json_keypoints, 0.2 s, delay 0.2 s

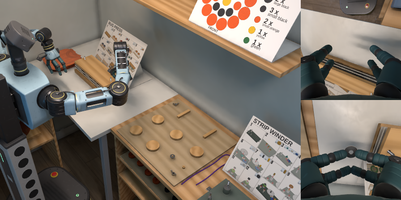R 527 -167 139, -1 -1 -100, 3 100 -1, 12, tips 19 -14 109, 19 15 109, -19 6 108, -19 -6 108. L 340 163 161, 3 -31 -95, 1 95 -31, 77, tips 19 47 131, 19 -47 131, -19 -47 131, -19 48 131. Base. Camera -531 -1308 1257, 59 51 -63, 66 -75 1
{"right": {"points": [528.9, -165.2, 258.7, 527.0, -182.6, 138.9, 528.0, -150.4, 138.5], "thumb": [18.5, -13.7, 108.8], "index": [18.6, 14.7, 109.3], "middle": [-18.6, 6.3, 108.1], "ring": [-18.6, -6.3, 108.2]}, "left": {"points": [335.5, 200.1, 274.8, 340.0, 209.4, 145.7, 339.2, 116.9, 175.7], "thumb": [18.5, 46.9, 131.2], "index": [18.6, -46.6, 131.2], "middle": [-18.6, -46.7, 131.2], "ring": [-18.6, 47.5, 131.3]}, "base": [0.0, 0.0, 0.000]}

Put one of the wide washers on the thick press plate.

{"right": {"points": [552.8, -80.0, 251.8, 551.9, -90.5, 131.9, 552.6, -70.6, 131.8], "thumb": [18.5, -11.3, 107.7], "index": [18.6, 9.9, 106.9], "middle": [-18.6, 3.8, 106.7], "ring": [-18.6, -3.8, 106.7]}, "left": {"points": [335.6, 200.5, 274.7, 340.0, 209.8, 145.6, 339.3, 117.0, 175.8], "thumb": [18.5, 47.1, 131.2], "index": [18.6, -46.9, 131.2], "middle": [-18.6, -47.1, 131.2], "ring": [-18.6, 47.4, 131.3]}, "base": [0.1, 0.0, 0.000]}
